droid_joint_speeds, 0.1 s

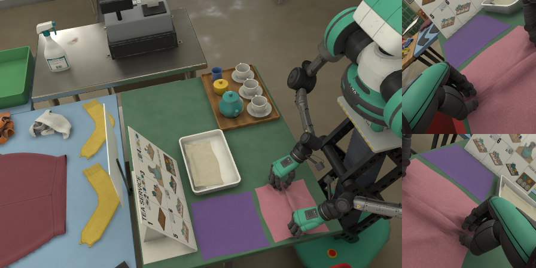R joints 26 21 -75 107 -11 -75 77, 354 58 15, 8 10 -99, 99 8 9, 10, tips 16 27 123, 21 50 124, 4 55 125, -13 56 122, -29 58 110. L joints -18 61 -23 123 9 -37 53, 357 234 16, 10 -10 -99, -98 15 -11, 9, tips 16 -29 123, 21 -51 125, 4 -55 126, -13 -57 122, -30 -59 111. Torso joints 342. Base. Camera 759 861 1282, -10 -67 -73, -97 22 -7

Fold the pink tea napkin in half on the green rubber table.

[0.00, 0.00, 0.00, 0.01, -0.01, -0.01, 0.00, 0.59, 0.000, -0.011, 0.001, 0.000, 0.021, -0.004, 0.000, 0.000, 0.000, 0.006, 0.014, -0.010, 0.002, -0.009, 0.000, -0.01, 0.00, 0.01, 0.01, -0.01, 0.00, 0.01, 0.59, 0.000, 0.000, 0.000, 0.001, -0.025, -0.002, 0.000, -0.018, -0.005, 0.005, 0.022, -0.009, 0.005, -0.018, -0.007, 0.000, 0.000, 0.000, 0.00]
